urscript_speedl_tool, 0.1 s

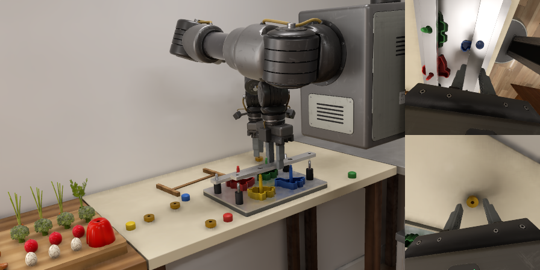R 174 469 1566, 0 100 0, 39 0 92, 47. L 182 405 1216, 0 100 0, 53 0 -85, 29. Base. Camera 1347, -2 24 97, 100 8 0

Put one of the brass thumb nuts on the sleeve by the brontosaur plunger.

speedl(in_tool([0.001, -0.001, 0.034, 0.00, 0.00, 0.00]), a=5) # right
rq_move(147) # right
speedl(in_tool([0.000, -0.001, 0.015, 0.00, 0.00, 0.00]), a=5) # left
rq_move(210) # left
set_base([0.000, 0.000, 0.00])
